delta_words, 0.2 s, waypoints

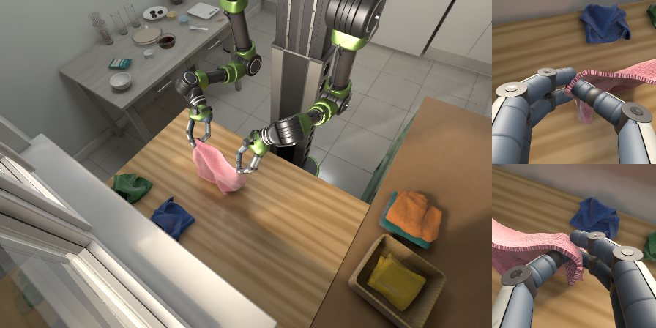R -246 786 590, -19 54 -82, -98 -14 14, 0, tips 0 -7 146, 12 4 147, -12 5 147. L -75 786 470, -58 68 -45, -59 3 81, 0, tips 0 5 142, 12 -6 144, -12 -7 144. Base. Camera 1833, -6 85 53, 100 7 0

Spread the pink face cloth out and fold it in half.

R left 4 up 20 away 9 tipaway 2 cw 1 tipright 1t500525486i500481490m500481490 L right 2 up 20 away 5 tipnear 4 cw 4 tipleft 1t500488494i500510495m500511496 B500500500
